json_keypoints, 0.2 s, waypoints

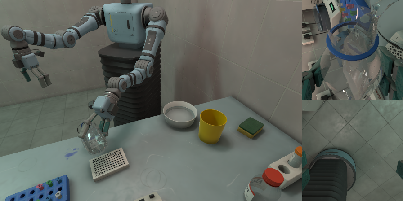R 553 -212 166, 0 0 -100, 0 -100 0, 120. L 695 231 118, 91 8 -40, -41 13 -90, 66. Camera 950 590 533, -74 -36 -57, -42 91 -3
{"right": {"points": [553.5, -211.9, 285.7, 553.4, -141.9, 165.7, 553.4, -281.8, 165.7]}, "left": {"points": [585.2, 222.0, 166.4, 677.2, 236.8, 79.4, 712.3, 225.4, 156.8]}}

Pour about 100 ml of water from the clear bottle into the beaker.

{"right": {"points": [553.1, -211.7, 285.9, 553.1, -141.7, 165.9, 553.1, -281.7, 165.9]}, "left": {"points": [583.3, 219.6, 165.5, 679.2, 237.3, 85.6, 708.9, 224.0, 156.0]}}
